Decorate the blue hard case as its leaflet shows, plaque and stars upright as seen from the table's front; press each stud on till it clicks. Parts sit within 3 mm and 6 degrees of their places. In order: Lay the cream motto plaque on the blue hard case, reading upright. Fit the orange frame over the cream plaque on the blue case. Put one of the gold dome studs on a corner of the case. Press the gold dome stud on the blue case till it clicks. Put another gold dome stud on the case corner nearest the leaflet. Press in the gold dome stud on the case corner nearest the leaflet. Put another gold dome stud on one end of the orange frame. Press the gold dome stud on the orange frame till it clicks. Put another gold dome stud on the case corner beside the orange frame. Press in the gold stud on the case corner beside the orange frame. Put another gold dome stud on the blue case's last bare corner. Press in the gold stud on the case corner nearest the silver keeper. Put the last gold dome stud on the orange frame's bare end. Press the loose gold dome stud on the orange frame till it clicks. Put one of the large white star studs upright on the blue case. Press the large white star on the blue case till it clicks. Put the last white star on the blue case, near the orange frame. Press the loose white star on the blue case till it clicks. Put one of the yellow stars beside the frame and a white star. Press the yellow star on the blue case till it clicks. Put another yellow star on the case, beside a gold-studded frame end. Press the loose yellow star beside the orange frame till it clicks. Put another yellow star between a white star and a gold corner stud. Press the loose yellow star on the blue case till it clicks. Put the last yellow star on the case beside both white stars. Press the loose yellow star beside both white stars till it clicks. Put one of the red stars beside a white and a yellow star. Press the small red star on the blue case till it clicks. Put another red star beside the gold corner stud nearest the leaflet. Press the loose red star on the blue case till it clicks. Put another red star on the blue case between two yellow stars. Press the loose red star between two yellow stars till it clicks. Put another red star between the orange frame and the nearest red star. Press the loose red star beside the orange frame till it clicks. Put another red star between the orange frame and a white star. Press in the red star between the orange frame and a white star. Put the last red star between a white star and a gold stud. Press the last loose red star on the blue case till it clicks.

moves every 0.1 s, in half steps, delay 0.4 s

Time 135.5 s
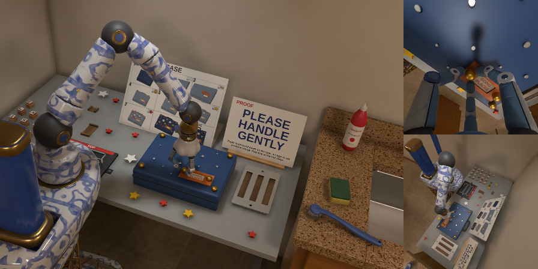C539 R510774540500600500600500492027t500478646i518510647m481510647e451656552

R500492500
R500478500
R496472505
R490480517
R487492525
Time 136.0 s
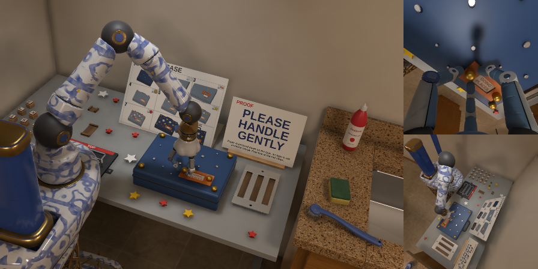C539 R510774540500600500600500492031t500476646i521512647m480511647e451656552

R490502523
R492510513
R498516504
R500516497
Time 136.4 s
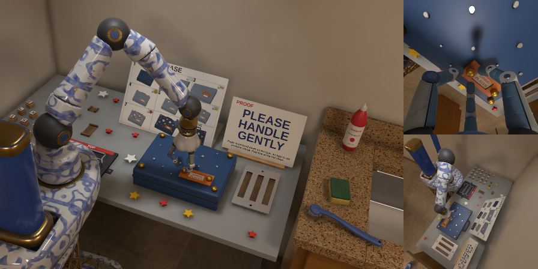C539 R509769541500600500600500492031t500476646i521512647m480511647e448653552

R500518497
R499518498m498502502
Rm496503503
R498514501m495504504
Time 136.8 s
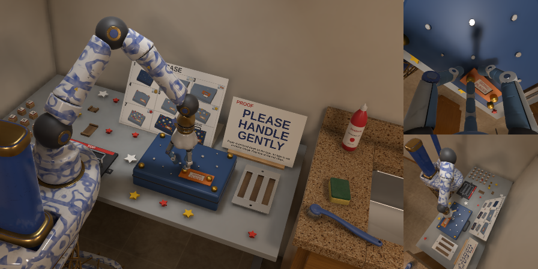C539 R507771545500600500600500492031t500476646i521512647m480511646e447654553

Rm494504505
Rm493505505
R498498504501498502500t500493501i505503500m486509506
R498470504501496502500t500488500i510506500m479513505
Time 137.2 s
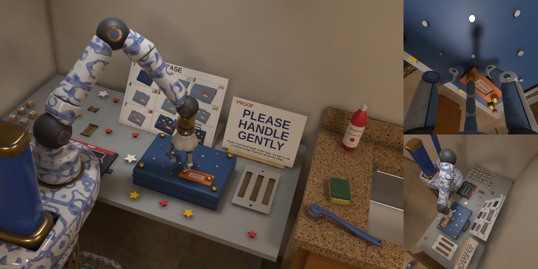C539 R507772544501600500600499492029t500476646i521512647m483510643e448654553

R486458508501488502500m478513503
R463466518501474502500t500494500m493504499
R441488532500458500500m502498498
R421508545500442500500m506496498e452474493
R410516550500430500500e455476494
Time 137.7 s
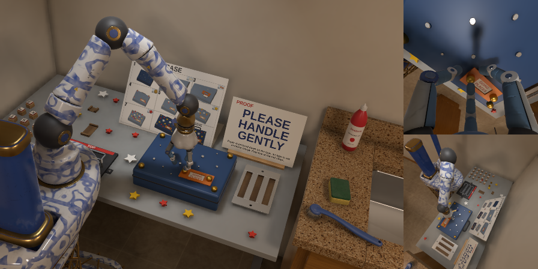C539 R507769544501600500600499493044t500470647i524514647m473516648e446653553

R407516550500424500500e460478490
R409516549500420503500e466482488
R410518550500420503500e470488490
R415516547501426502500m501500500e474490495
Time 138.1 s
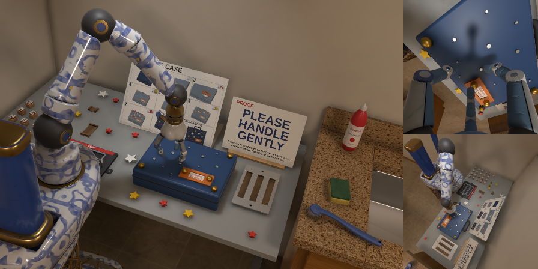C539 R495766551501600500597499524057t500464647i531518647m467519647e437646550

R420516543500432500500
R432526536500438500500
R449546529501446502500
R470562517501456502500
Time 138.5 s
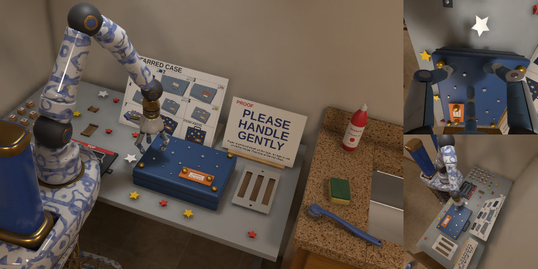C539 R475770563500600500566500575056t500464647i531518647m468518646e428642548

R484572509501464502500
R492564503501476502500
R497548500
R500528500
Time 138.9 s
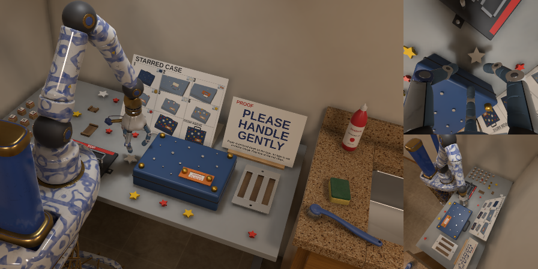C539 R460777571501600500523500597055t500464647i531518647m469518646e426643551

hold
hold
hold
R499510498t500505500i495497500m504497500
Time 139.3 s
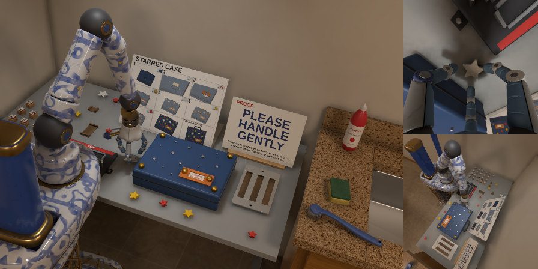C539 R458790572500600500504500600055t500464647i531518647m469518646e436651558

R498520497
R496520498t500505500
R499514498t500505500i495497500m504498500
R500508500t500505500i495497500m504498500
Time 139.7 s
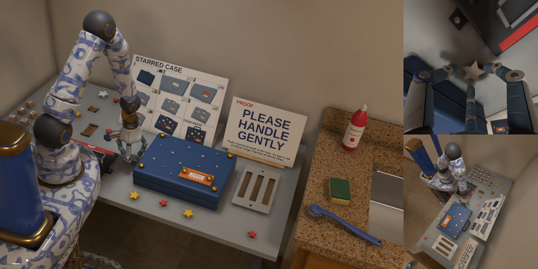C539 R458792572500600500504500600055t500464647i531518647m469518646e437652558

Rt500505500i495497500m504498500
Rt500505500i495497500m504498500
Rt500501500i499500500m504498500
Rt500503499i496498498m503498499
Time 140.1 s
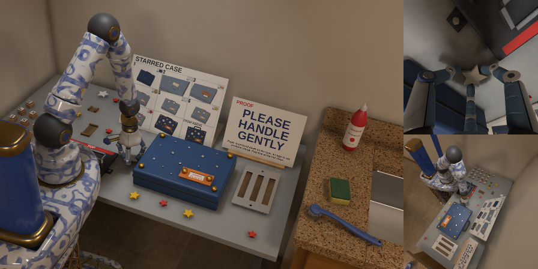C539 R457796572500600500505500600044t500471647i526515647m473515646e440655560

Rt500504498i494497497m505497498
R500496500i495497498m503498498
R500476500
R501450502500498500500
